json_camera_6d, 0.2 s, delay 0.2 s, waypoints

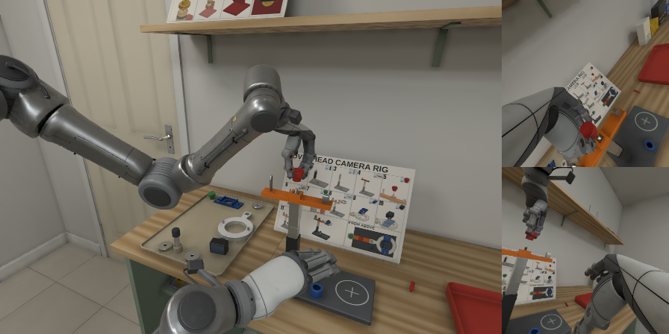R 94 209 538, 49 39 78, 75 -64 -16, 104, tips 9 -10 133, 25 112 135, 6 113 135, -11 113 131. L 116 9 703, 1 92 38, -75 26 -61, 27, tips 15 -27 134, 26 -70 136, 7 -70 135, -11 -46 61. Base. Camera 624, -1 -92 -38
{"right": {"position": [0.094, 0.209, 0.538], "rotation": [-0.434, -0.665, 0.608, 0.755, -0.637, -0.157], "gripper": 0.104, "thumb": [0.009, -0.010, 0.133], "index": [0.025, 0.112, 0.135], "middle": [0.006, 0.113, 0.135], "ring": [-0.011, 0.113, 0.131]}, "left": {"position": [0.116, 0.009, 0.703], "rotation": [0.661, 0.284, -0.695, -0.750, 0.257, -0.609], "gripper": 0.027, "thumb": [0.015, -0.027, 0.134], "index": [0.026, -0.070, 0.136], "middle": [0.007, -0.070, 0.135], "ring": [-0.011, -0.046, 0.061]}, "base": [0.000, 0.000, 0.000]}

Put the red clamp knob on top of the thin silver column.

{"right": {"position": [0.093, 0.208, 0.538], "rotation": [-0.439, -0.660, 0.610, 0.749, -0.643, -0.156], "gripper": 0.104, "thumb": [0.009, -0.010, 0.133], "index": [0.025, 0.112, 0.135], "middle": [0.007, 0.113, 0.135], "ring": [-0.011, 0.113, 0.131]}, "left": {"position": [0.116, 0.024, 0.711], "rotation": [0.670, 0.284, -0.686, -0.743, 0.263, -0.616], "gripper": 0.012, "thumb": [0.015, -0.038, 0.131], "index": [0.025, -0.064, 0.134], "middle": [0.007, -0.066, 0.134], "ring": [-0.011, -0.046, 0.061]}, "base": [0.000, 0.000, -0.001]}
